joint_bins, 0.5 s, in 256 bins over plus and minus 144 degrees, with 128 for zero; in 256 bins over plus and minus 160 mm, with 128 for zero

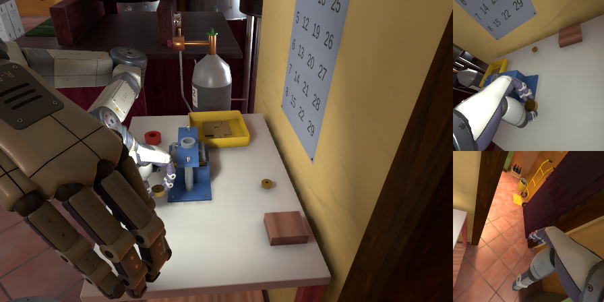R joints 97 13 -57 78 55 -106 52, 624 -35 398, 0 0 -100, 100 0 0, 96, tips 15 -12 123, 21 106 124, 4 106 125, -13 107 122, -28 104 102. L joints 64 64 -76 133 45 -113 124, 424 323 90, 0 0 -100, -45 -89 0, 23, tips 15 -26 124, 24 -64 126, 6 -65 125, -10 -41 57, -22 -41 51. Torso joints 638. Base. Camera 785 -161 598, -30 77 -56, 92 38 3

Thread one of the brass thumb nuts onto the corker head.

128 128 128 128 128 128 128 255 128 128 128 128 128 128 128 128 128 128 128 128 128 128 128 159 133 104 123 147 127 143 20 128 124 127 128 129 127 128 129 127 128 127 127 128 128 128 128 128 128 128
